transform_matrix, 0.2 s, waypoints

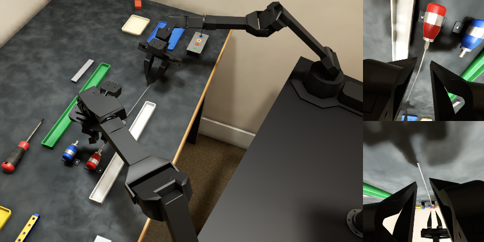R 574 -88 45, 1 59 -81, -98 -14 -12, 23. L 540 216 76, 3 -13 -99, 99 17 1, 23. Camera 109 653 924, 25 -57 -78, -86 -50 9
right matrix: 0.181 -0.983 0.013 0.574 -0.798 -0.139 0.586 -0.088 -0.575 -0.116 -0.810 0.045; gripper: 0.023
left matrix: -0.168 0.985 0.032 0.540 0.976 0.171 -0.134 0.216 -0.138 0.009 -0.990 0.076; gripper: 0.023

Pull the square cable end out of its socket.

right matrix: 0.181 -0.983 0.013 0.578 -0.798 -0.139 0.586 -0.087 -0.575 -0.116 -0.810 0.036; gripper: 0.019
left matrix: -0.177 0.984 0.029 0.542 0.975 0.179 -0.133 0.214 -0.136 0.005 -0.991 0.066; gripper: 0.020
